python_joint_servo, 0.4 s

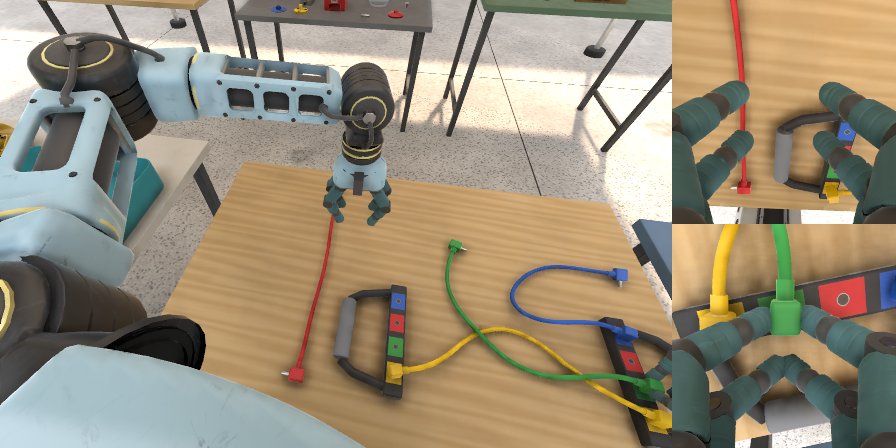R joints 69 74 -86 92 98 -69 5, 457 -371 49, 1 25 -97, 99 16 5, 10, tips 18 -12 129, 19 14 131, -19 4 131, -19 -5 130. L joints 101 50 -103 109 -85 83 -9, 453 191 162, 0 0 -100, 40 -92 0, 42, tips 18 29 131, 19 -29 131, -19 -29 131, -19 28 131. Torso joints 716. Base. Camera 118 38 589, 53 31 -79, 51 -86 0
right.servo_j([1.212, 1.291, -1.507, 1.601, 1.711, -1.210, 0.080])
right.gripper.move(0.010)
right.move_thumb(0.018, -0.012, 0.129)
right.move_index(0.019, 0.014, 0.131)
right.move_middle(-0.019, 0.004, 0.131)
right.move_ring(-0.019, -0.005, 0.130)
left.servo_j([1.761, 0.881, -1.797, 1.900, -1.486, 1.457, -0.158])
left.gripper.move(0.042)
left.move_thumb(0.018, 0.029, 0.131)
left.move_index(0.019, -0.029, 0.131)
left.move_middle(-0.019, -0.029, 0.131)
left.move_ring(-0.019, 0.028, 0.131)
torso.move(0.716)
base.move(0.000, 0.000, 0.000)

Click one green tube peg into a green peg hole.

right.servo_j([1.181, 1.265, -1.518, 1.566, 1.705, -1.174, 0.064])
right.gripper.move(0.000)
right.move_thumb(0.018, 0.023, 0.103)
right.move_index(0.019, -0.036, 0.079)
right.move_middle(-0.019, -0.042, 0.074)
right.move_ring(-0.019, 0.040, 0.077)
left.servo_j([1.758, 0.871, -1.797, 1.886, -1.483, 1.457, -0.163])
